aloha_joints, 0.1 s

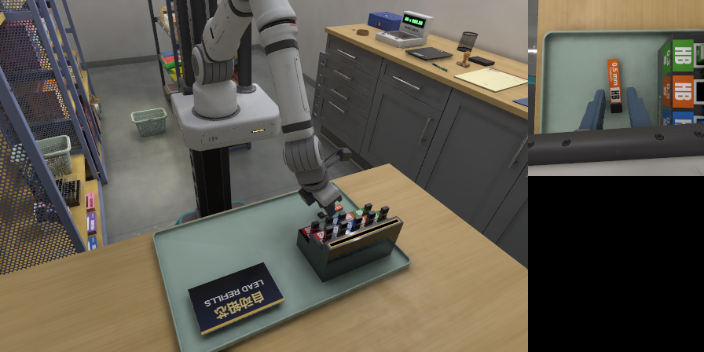R joints -6 43 106 43 42 53, 562 157 894, -8 44 -89, 99 16 -1, 27. Torso joints 552. Base. Camera 1066 -228 1460, -73 30 -61, 36 93 2
[-0.111, 0.745, 1.853, 0.742, 0.727, 0.919, 0.24, 0.552, 0.000, 0.000, 0.000]

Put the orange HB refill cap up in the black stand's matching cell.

[-0.111, 0.764, 1.851, 0.756, 0.714, 0.901, 0.24, 0.552, 0.000, 0.000, 0.000]
